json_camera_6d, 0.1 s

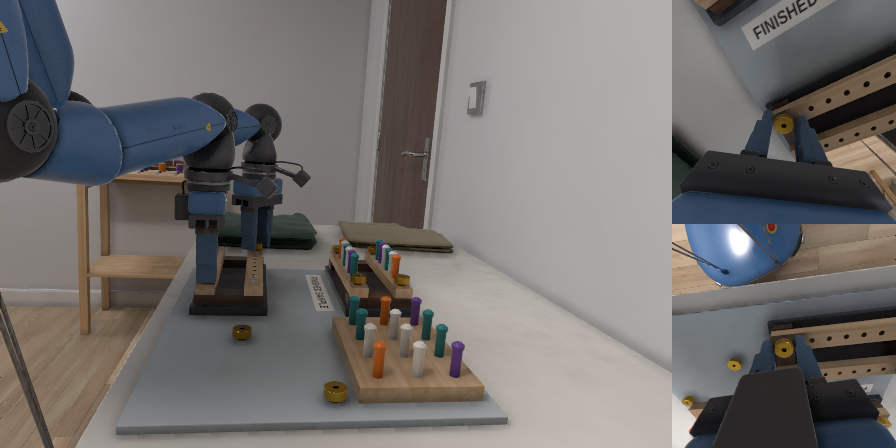R -195 70 736, -7 98 18, -21 -19 96, 33. L -154 34 941, -7 98 18, -48 12 -87, 33. Base. Camera 1067, 7 -98 -18
{"right": {"position": [-0.195, 0.070, 0.736], "rotation": [-0.975, -0.026, -0.223, -0.214, -0.190, 0.958], "gripper": 0.033}, "left": {"position": [-0.154, 0.034, 0.941], "rotation": [0.876, 0.148, -0.458, -0.476, 0.122, -0.871], "gripper": 0.033}, "base": [0.000, 0.000, 0.000]}

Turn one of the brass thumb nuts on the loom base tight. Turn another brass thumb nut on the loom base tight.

{"right": {"position": [-0.196, 0.070, 0.736], "rotation": [-0.752, 0.068, -0.656, -0.656, -0.181, 0.733], "gripper": 0.033}, "left": {"position": [-0.154, 0.034, 0.941], "rotation": [0.998, 0.066, 0.021, 0.008, 0.182, -0.983], "gripper": 0.033}, "base": [0.000, 0.000, 0.000]}
